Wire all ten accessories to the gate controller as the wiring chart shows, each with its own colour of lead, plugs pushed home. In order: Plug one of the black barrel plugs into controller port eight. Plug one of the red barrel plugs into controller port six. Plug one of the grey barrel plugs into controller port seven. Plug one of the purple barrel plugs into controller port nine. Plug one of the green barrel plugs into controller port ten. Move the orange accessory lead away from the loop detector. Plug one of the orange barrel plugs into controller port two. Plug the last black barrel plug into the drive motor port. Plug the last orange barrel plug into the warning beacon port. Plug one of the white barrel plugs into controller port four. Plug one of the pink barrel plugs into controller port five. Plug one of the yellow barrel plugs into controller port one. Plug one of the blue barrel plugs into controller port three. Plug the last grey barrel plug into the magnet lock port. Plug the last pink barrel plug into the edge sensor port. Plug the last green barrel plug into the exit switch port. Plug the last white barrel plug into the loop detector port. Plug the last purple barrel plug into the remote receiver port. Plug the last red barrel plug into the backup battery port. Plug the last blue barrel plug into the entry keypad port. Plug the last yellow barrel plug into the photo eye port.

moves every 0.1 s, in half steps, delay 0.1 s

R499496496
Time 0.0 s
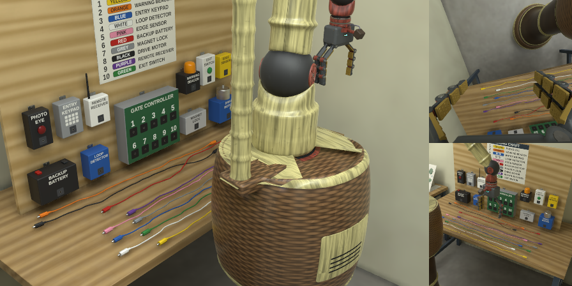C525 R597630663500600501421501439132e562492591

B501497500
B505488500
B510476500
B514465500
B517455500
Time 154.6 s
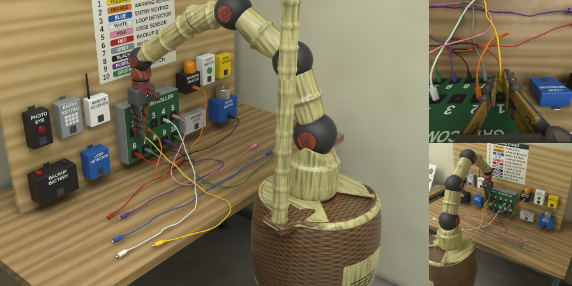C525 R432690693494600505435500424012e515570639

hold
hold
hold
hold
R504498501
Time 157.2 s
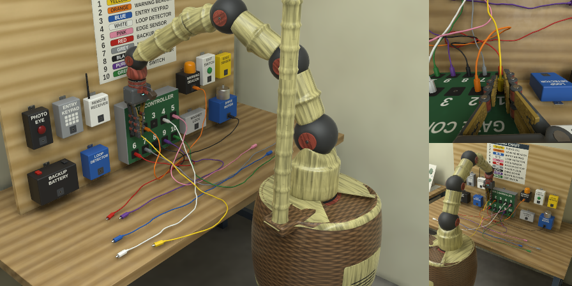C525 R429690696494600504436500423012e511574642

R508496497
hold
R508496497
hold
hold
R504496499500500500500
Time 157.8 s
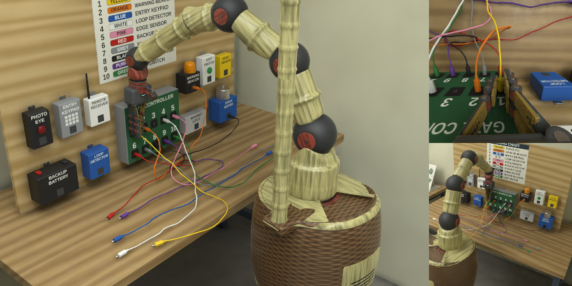C525 R429690696493600505436500424012e512572641

hold
hold
hold
R502496500
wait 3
R502496500500500500511
hold
hold
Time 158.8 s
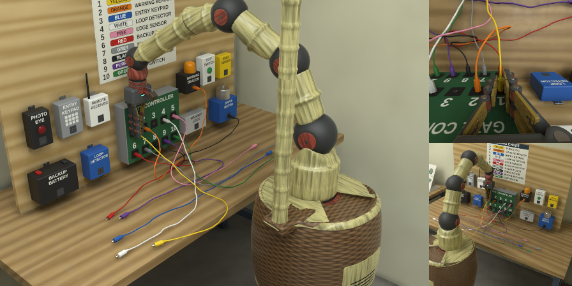C525 R429690696494600505436500424012e512573641

hold
hold
R504496499
R508492497
R524478488500504500500
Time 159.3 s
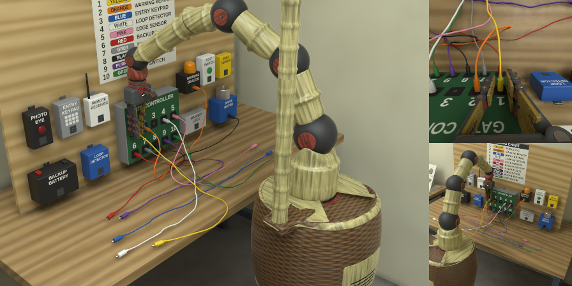C525 R429690696494600505436500424023e512573641

R547464478500510500500
R574462480500518500500
R591468489500528500500
R598484506500534500500
R597498521500536500500
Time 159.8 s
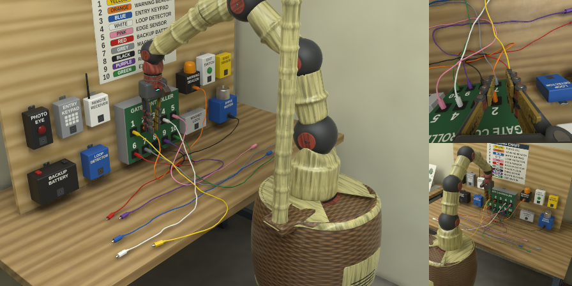C525 R446683692494600507424500435023e524563635

R594510529498536498500
R591512534498538498500
R591514534500538498500
R593514533500536498500
R591514536500536498500
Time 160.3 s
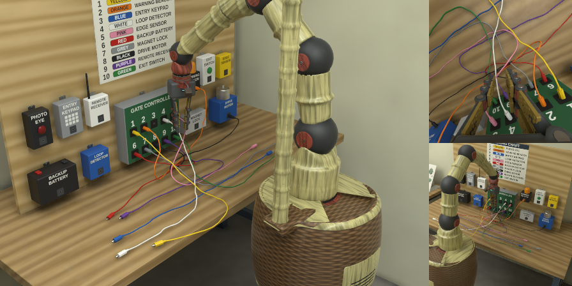C525 R471686700496600507406499466023e536559635

R591514538502536500500
R591516536502536498500
R591516536500536498500
R591516536500536498500
R591516536502536500521
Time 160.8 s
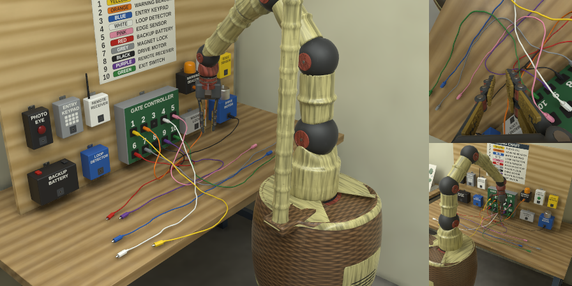C525 R495691710499600507400499499023e545558638

R591514536502536500500
R591514536500538498500
R589514538500538498500
R589516538502536498500
R589516536502536498500
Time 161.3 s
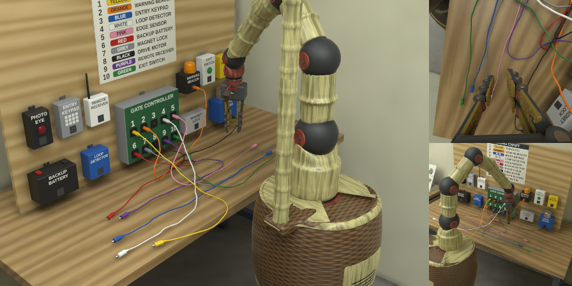C525 R520696720501600507406499534031e553558643

R589516534500536500500
R589518536500536500500
R589522536502534498500
R580526533502524498500
R567528527502516498500
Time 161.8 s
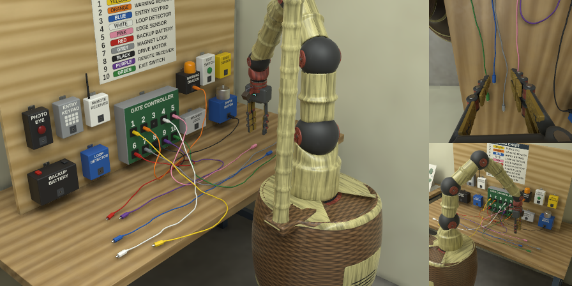C525 R544703729503600506422499563044e560561650

R545530517
R524526508
R509514503
hold
hold
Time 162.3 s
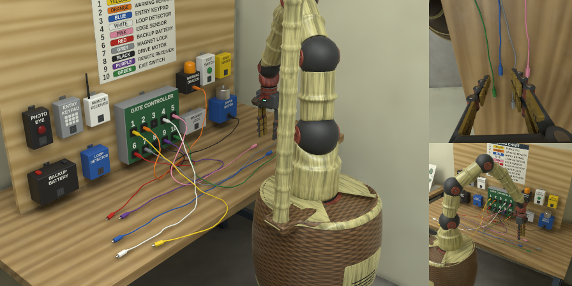C525 R553709733504600506425499566044e563565657

hold
R500498498
hold
R497498496
hold
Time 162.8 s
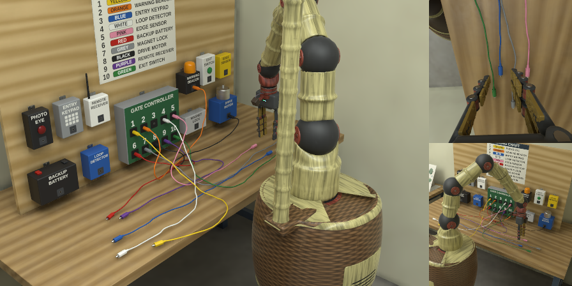C525 R553709733504600506425499566044e563565657

hold
hold
R502518498500502500479
R502542498
R500560498
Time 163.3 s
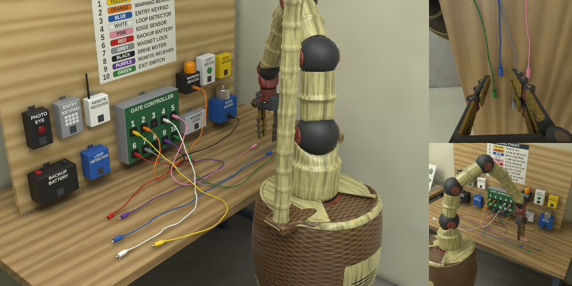C525 R553713733504600506425499567044e563566658

R500562498500502500500
R501556496
R499544496
R499530496
R499518496
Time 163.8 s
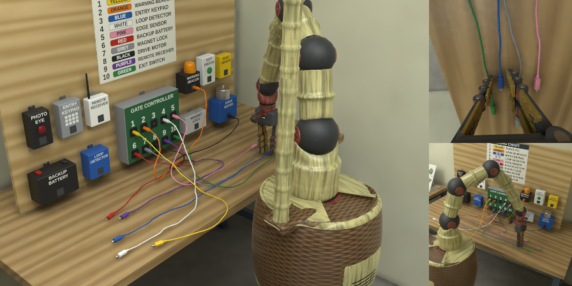C525 R553728733505600505426500567024e561574667

hold
hold
hold
R500498498500500500477
hold
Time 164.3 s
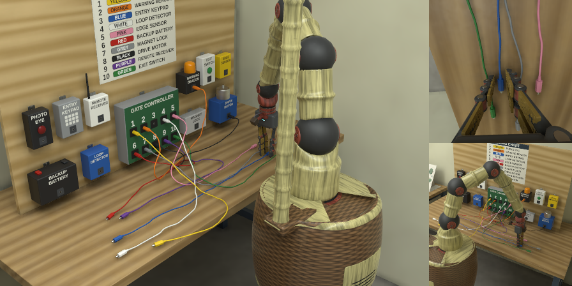C525 R553730733504600506426499567023e561576668

hold
hold
hold
hold
R500496498
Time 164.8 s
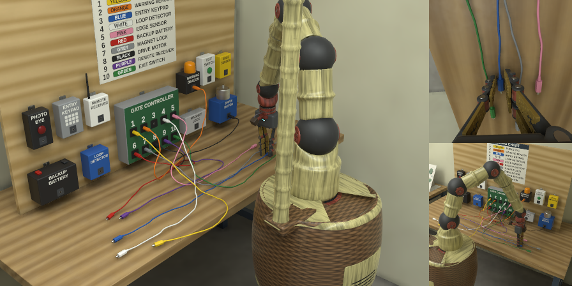C525 R553730733504600506426499567014e561576668

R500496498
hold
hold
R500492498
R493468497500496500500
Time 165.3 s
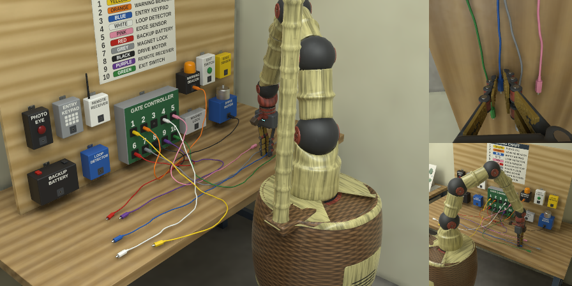C525 R553730733504600506426499567012e561576668

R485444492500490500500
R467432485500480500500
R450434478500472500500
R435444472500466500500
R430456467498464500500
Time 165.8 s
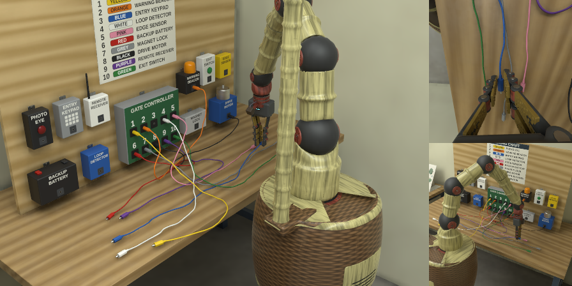C525 R544715730504600507416499554014e559568659

R431466463498464500500
R431468461498464500500
R432468456498464502500
R434468454500464502500
R434470454500464502500
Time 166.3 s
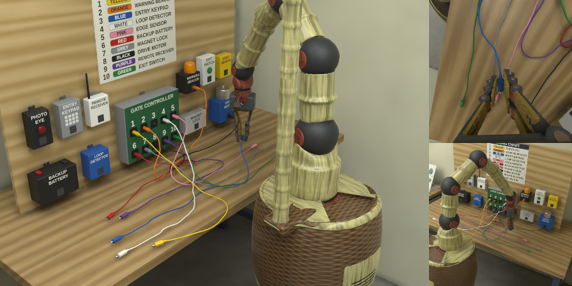C525 R524706720502600508402500522012e553562649

R434468456498464500500
R432470456498464500500
R430470459498464502500
R429470463498464502500
R426470470498464502500
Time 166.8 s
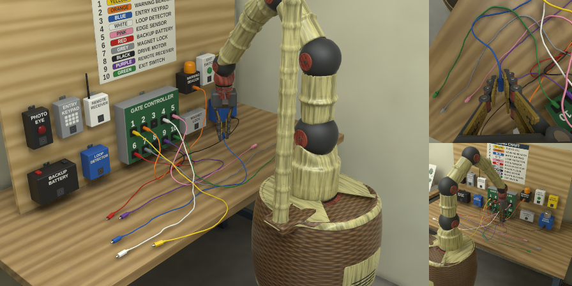C525 R505699708499600508401500488012e549558639

R423472476498464500500
R422474482498464500500
R419476491498464502500
R420476497500464502500
R421480501500464502500
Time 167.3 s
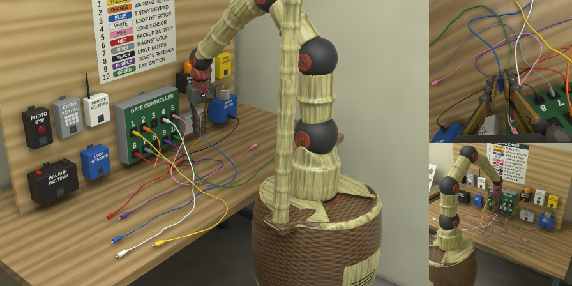C525 R483692703497600507411500455012e542558637

R418480507498464502500
R419484513498464502500
R418490520500466502500
R423494523500472502500
R431498524500480502500
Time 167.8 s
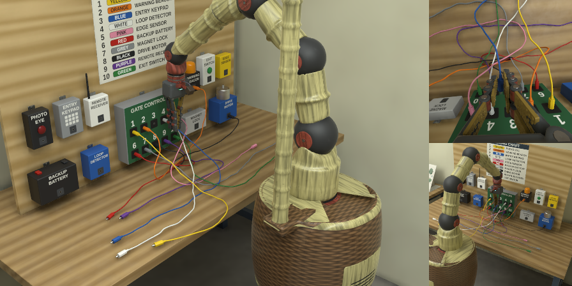C525 R460689707495600505430500428012e531563642

R447502525500490502500
R467506520
R486502510
R498498502
hold
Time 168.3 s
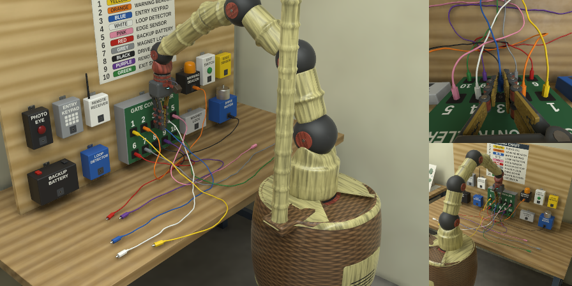C525 R449690712494600504435500424012e522570647

hold
hold
hold
R504496501
hold
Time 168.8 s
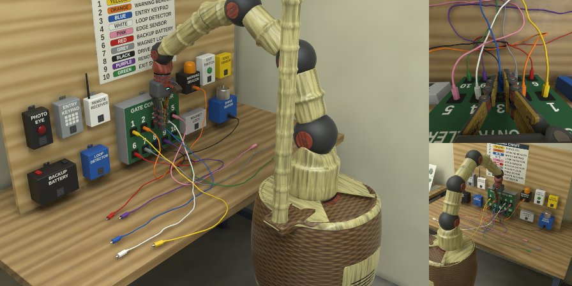C525 R449690712494600505435500424012e522570647

hold
R504496499
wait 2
R502496502
R499496504
R495496507
R495498507
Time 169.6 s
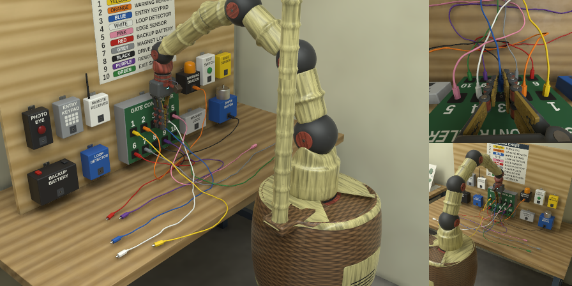C525 R449690713494600505435500424012e522570648

R495496505
R495496505
R495494505
R495494507
R491492510502498502500
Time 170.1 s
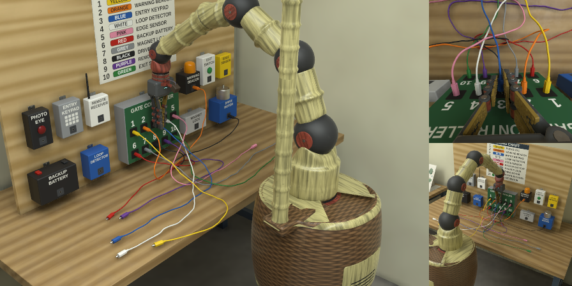C525 R448690714495600504435500424012e520571649

R488492512
R488488514
R488488512
R488488512
R491488510
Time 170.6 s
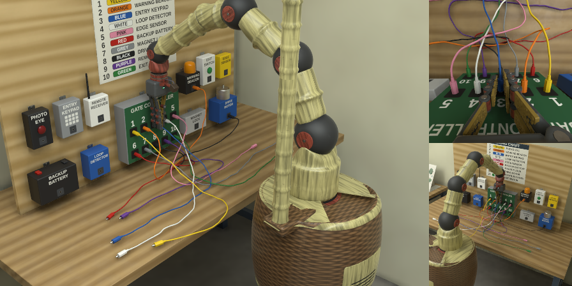C525 R446690715496600504436500423012e519573650

R499490504
R500492502
R504492499
R508492497
R510492496
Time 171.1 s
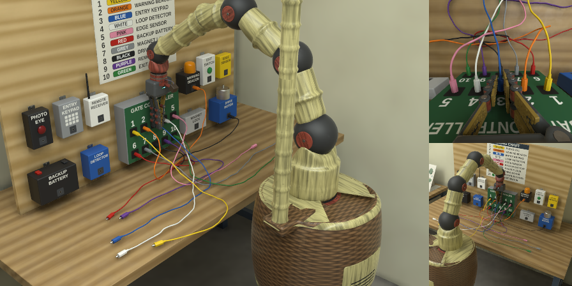C525 R446690716495600505436500423012e519572650

hold
hold
R506490497
R502490500
R498488502
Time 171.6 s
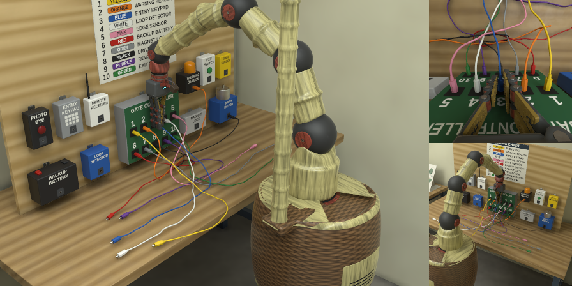C525 R446691716494600505436500423012e520572649

R495488507
R491488510
R490490512
hold
R491490510
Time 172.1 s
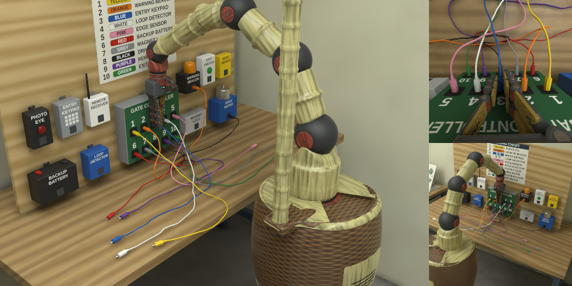C525 R446690716496600504436500423012e518573651

R495490507
R499492504
R500494502
R504494499
hold
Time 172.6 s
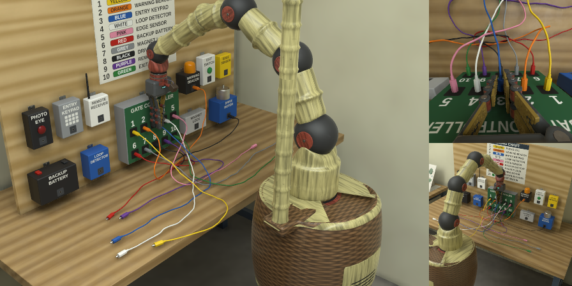C525 R446690716495600504436500423012e519573650

hold
R506494497
hold
hold
R504496499
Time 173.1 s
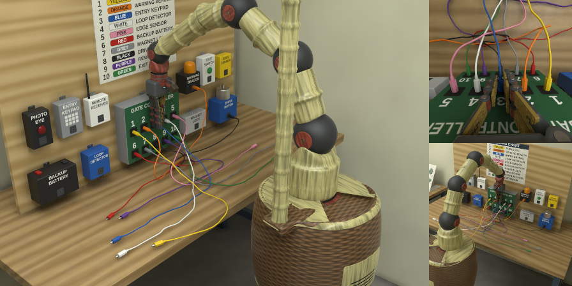C525 R446690716494600505436500423012e520572649

hold
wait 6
R504496499500500500511
hold
hold
hold
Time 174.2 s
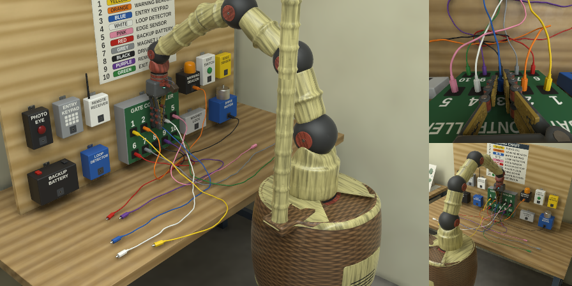C525 R446690716494600505436500423012e520572650

hold
hold
R506494497
R524480486500504500500
R546466474500508500500
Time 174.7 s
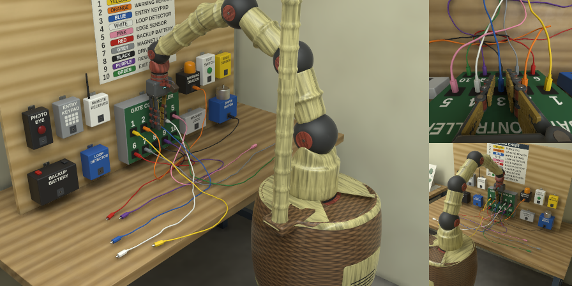C525 R446690715494600505436500423023e520572649

R574460468500516502500
R594468468500526502500
R604478479500534500500
R606490489500536500500
R606500501500536500500
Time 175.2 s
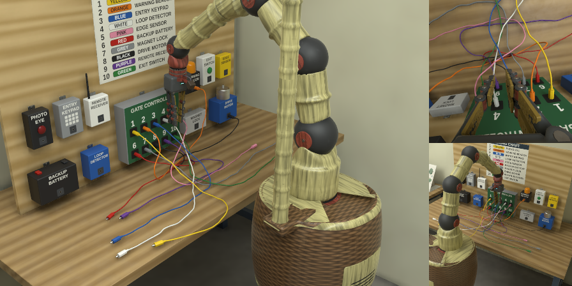C525 R466683708494600507422500437023e535560640

R605506509500536498500
R606510517502538498500
R604512526502538500500
R601514534502536500500
R596516543502536498500
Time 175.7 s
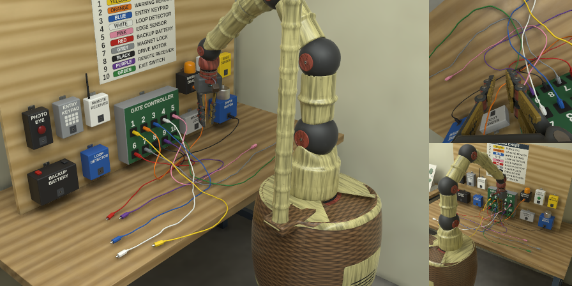C525 R494685711496599510406499467023e548555635

R592516552502538498500
R589518558502538498500
R585518563502536500500
R582518566502536500521
R580518570504536497500
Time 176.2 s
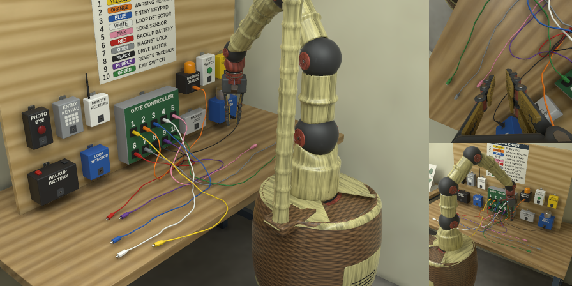C525 R519690725499599511400499501023e555557642

R579518572504536497500
R577518572504538497500
R576518571504538497500
R576518569504536497500
R578518568504536499500
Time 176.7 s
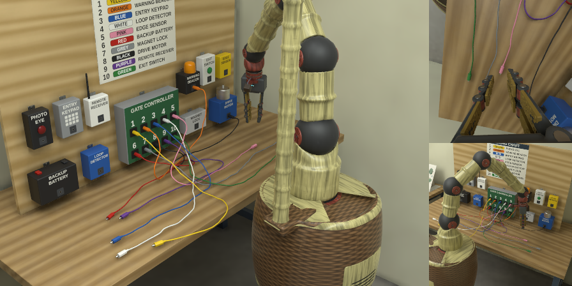C525 R541696744504599512407499536033e559563655

R582520566504536499500
R581522562502532498500
R574526553502524498500
R561528541504514497500
R541530526504506497500
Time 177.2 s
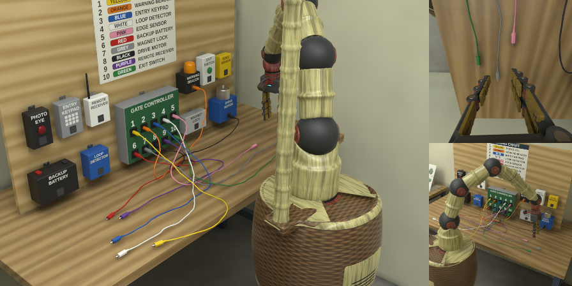C525 R562703761507599511422499562044e566571669

R522526513
R509516505
R502502502502500500500
hold
hold
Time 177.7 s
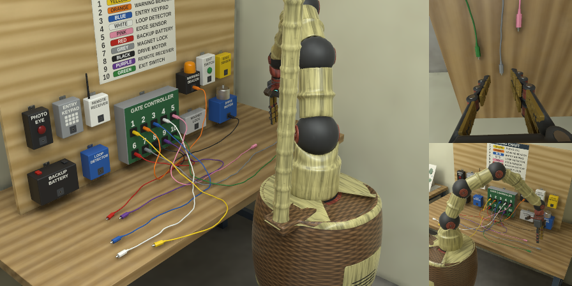C525 R569709765508599512423499564044e568575674

hold
hold
R497494496
R495494497
hold
hold
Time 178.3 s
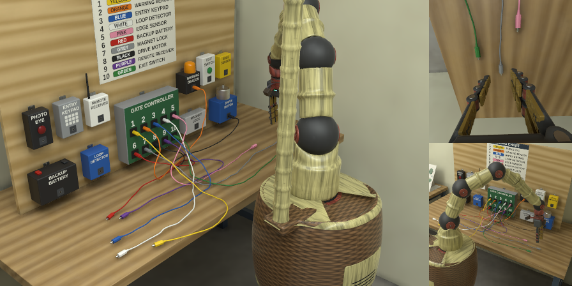C525 R568709764508599512423499564044e568575674

R502500498500500500479
R499518496
R497538496
R497556496
R498562498
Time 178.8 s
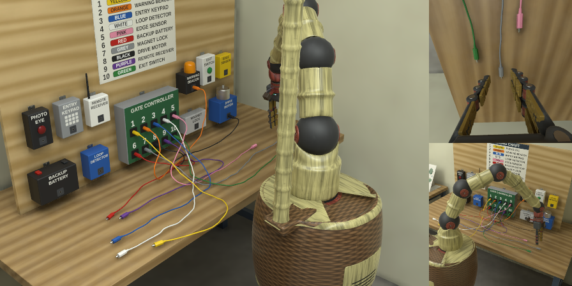C525 R568715764509599511423499564044e568578676

R499558496
R499544496
R499528496
R500516498
R500506498
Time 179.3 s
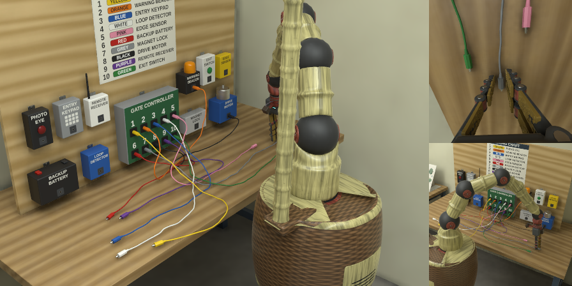C525 R568728764508599511423499564023e567585682

hold
hold
R500500498
R500502498
R500496498
hold
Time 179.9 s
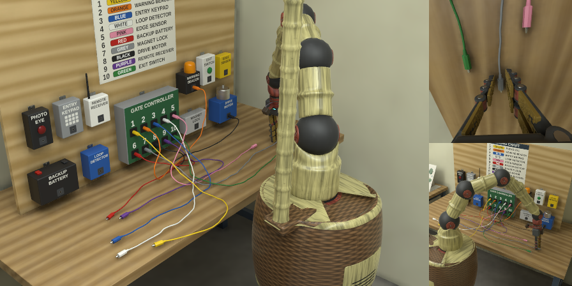C525 R567729765508599512423499564023e567586682

hold
hold
hold
hold
R499496496500500500477
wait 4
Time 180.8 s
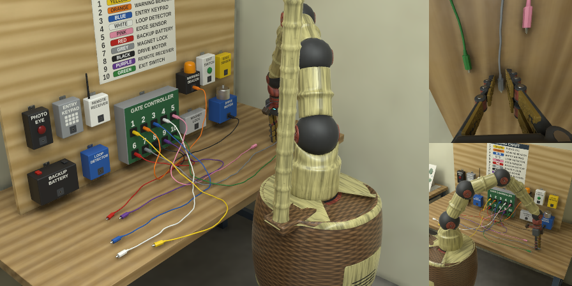C525 R567729764508599511423499564023e567586682

hold
R502496498
hold
hold
hold
